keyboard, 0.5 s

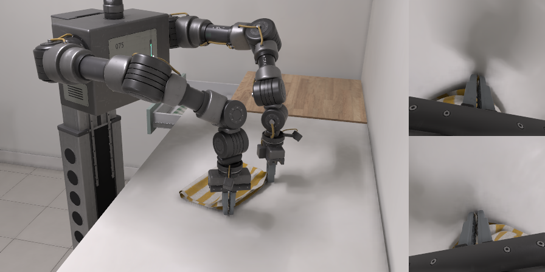R 75 744 1156, 0 100 0, -99 0 -14, 6. L 216 744 1343, 0 100 0, 14 0 -99, 4. Base. Camera 1596, 0 41 91, 100 -1 0

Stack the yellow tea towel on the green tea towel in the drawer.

R> a4 r16 w2 k2 l2 z2 L> a4 r16 w3 k2 l2 x4
